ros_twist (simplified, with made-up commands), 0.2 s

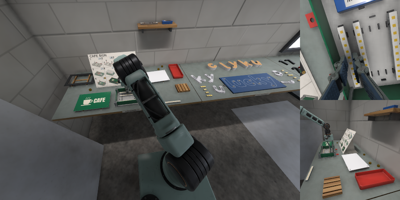R 666 231 36, 13 0 -99, -99 -1 -13, 13. Base. Head -8 50. Camera -4 124 690, 63 -9 -77, -15 -99 0

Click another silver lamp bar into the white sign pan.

twist: {linear: {x: 0.000, y: 0.000, z: 0.010}, angular: {x: 0.00, y: 0.00, z: 0.00}}
gripper: {position: 0.000}
cmd_vel: {linear: {x: 0.000, y: 0.000}, angular: {z: 0.00}}
head: {pan: 0.00, tilt: 0.00}
